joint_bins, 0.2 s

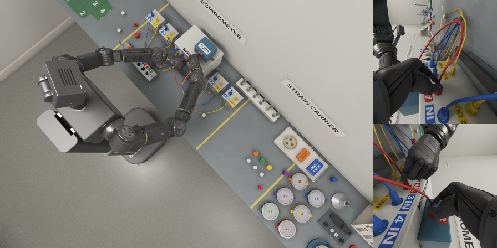R joints 39 20 -39 68 82 -35 -99, 661 -60 191, 73 18 -66, -1 97 26, 0, tips 17 32 104, 14 47 105, 5 38 52, -8 35 47, -18 35 43. L joints 35 16 -52 71 62 -23 -82, 609 -11 117, 73 -11 -67, 1 99 -16, 0, tips 14 -29 105, 14 -44 106, 5 -37 55, -9 -36 49, -18 -35 44. Torso joints 859. Base. Camera 220 -440 1428, 9 10 -99, 73 -68 0

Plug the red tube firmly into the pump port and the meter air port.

124 132 126 140 120 130 140 0 128 127 128 128 128 128 128 128 128 128 128 128 128 128 128 126 129 129 131 125 127 130 0 128 129 128 128 127 128 128 128 128 128 127 127 128 128 127 128 128 128 128
